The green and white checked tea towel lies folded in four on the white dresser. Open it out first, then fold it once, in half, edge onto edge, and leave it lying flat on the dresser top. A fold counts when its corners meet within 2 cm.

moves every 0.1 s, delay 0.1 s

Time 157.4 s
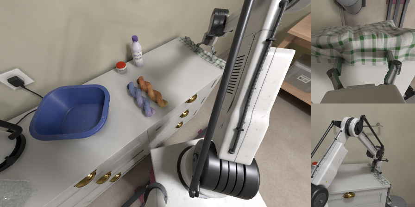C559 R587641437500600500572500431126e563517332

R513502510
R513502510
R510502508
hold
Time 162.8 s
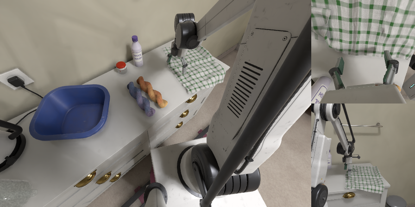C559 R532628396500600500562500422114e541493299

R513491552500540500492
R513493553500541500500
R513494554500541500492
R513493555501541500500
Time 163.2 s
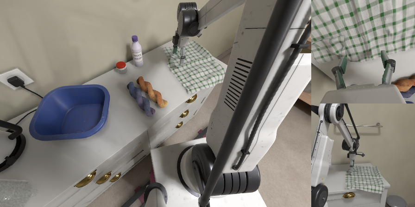C559 R536625412500600499524499403100e542497306

R513493555501541500493
R512495555501541500500
R510497554501541500500
R507499552501541500500
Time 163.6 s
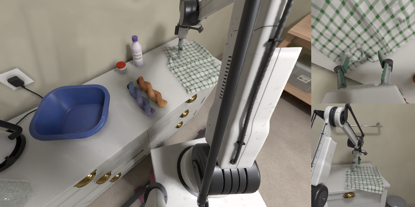C559 R540623429500600500480500402089e543503317

R504500549500542500497
R501501548500542500500
R499503547500541500500
R498504546501540500500
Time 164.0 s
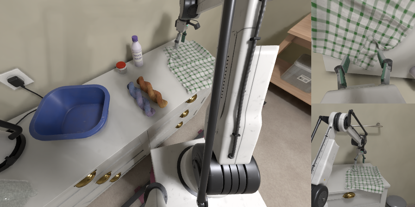C559 R541623445500600499439499421086e544512328

R497504544501538500500
R497503537501532500500
R498503528501525500497
R499502517501516500500
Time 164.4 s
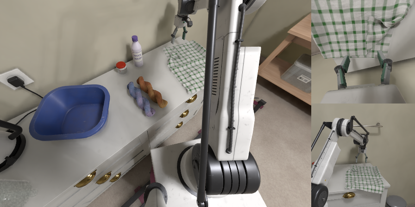C559 R540624458500600500413500451086e543521338

hold
hold
hold
hold
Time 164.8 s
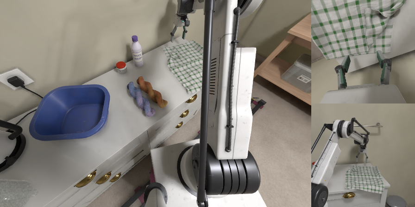C559 R540625461500600500408500460084e543524340

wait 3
R497507497500501499494
R493515493500502499485
R489522490500503499500
R489526489500503499500
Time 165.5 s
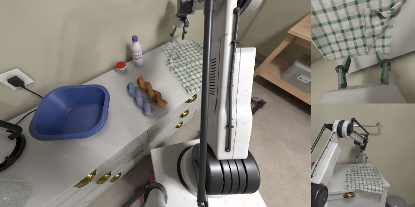C559 R539626461500600500408501461075e543524340

R491526491
R494524494
R497521497
R498519498
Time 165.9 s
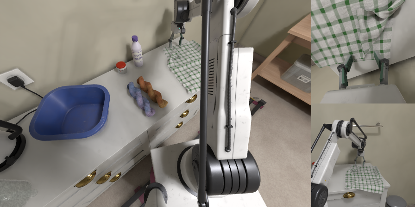C559 R536634458501600501407501463069e541525341

R499513499
hold
hold
hold
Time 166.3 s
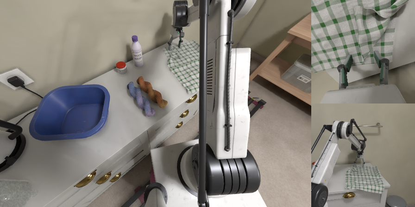C559 R536639457501600501407501463069e541526342

R501502500500500500508
R502502501
R504502502500498500515
R505502503
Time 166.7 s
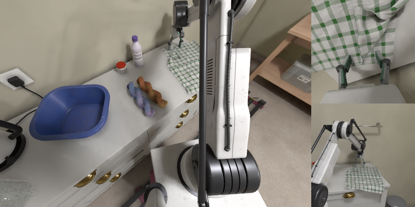C559 R536639457501600501407501463079e541526342

R505502504500497500509
R506502504500497500500
R506502504500497500511
R506502504
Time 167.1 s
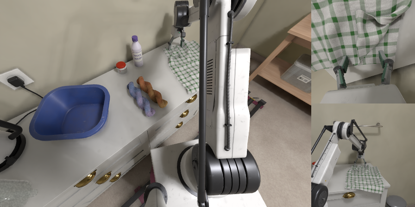C559 R538639459501600501408501460094e542527343

R506503504500498500511
R506503504500498500500
R506503504500498500510
R506503503
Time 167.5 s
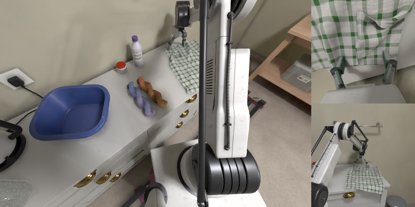C559 R540640460501600501409501458112e543528344

R505503503500499500510
R505503503500499500500
R505503504500498500500
R504502503
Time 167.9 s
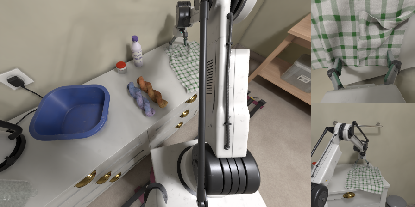C559 R541641461501600501410501457126e543529345

hold
R501502501500500500500
hold
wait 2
R506501504
